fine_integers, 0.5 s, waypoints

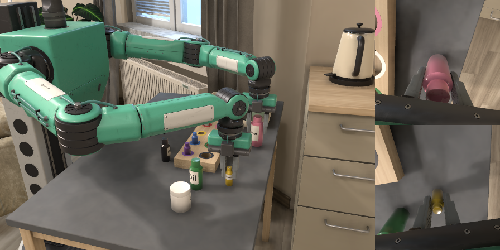R 707 -205 838, 0 0 -100, 100 1 0, 20. L 751 45 866, 0 0 -100, 100 0 0, 41. Base. Camera 863 -1016 1355, -29 87 -41, 95 31 -4
70739,-20468,83763,22149,22268,-36,1990,75084,4511,86582,-22192,-22234,48,4148,0,0,0

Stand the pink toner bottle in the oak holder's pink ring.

70734,-20477,83746,22134,22248,-26,1507,74146,5031,90016,-22207,-22256,156,3549,-5,8,-3
